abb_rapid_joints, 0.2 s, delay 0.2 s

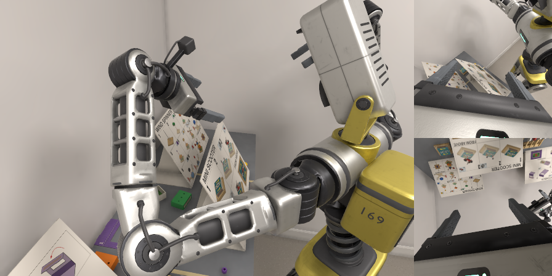R joints 120 56 -48 116 -62 90 31, 305 -135 539, 50 60 -63, -75 66 2, 110. L joints 83 80 -32 105 -30 91 -59, 300 250 492, 8 -87 -48, -90 14 -41, 110. Torso joints 458. Base. Camera -128 605 710, 66 -56 -50, -63 -77 3
T_ROB_R: MoveAbsJ [119.8,55.8,-47.9,115.9,-62.0,90.0,31.3], vmax, fine, tool0;
T_ROB_R: g_MoveTo 110.0;
T_ROB_L: MoveAbsJ [83.1,79.7,-32.2,104.8,-29.8,90.8,-59.2], vmax, fine, tool0;
T_ROB_L: g_MoveTo 110.0;
Set_torso [458.2];
Set_base [0.0,0.0,0.0];

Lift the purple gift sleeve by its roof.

T_ROB_R: MoveAbsJ [118.4,54.6,-49.0,114.0,-59.0,89.3,36.4], vmax, fine, tool0;
T_ROB_R: g_MoveTo 70.0;
T_ROB_L: MoveAbsJ [82.3,80.5,-34.2,104.6,-33.0,92.4,-54.5], vmax, fine, tool0;
T_ROB_L: g_MoveTo 71.1;
Set_base [0.1,-0.1,0.0];
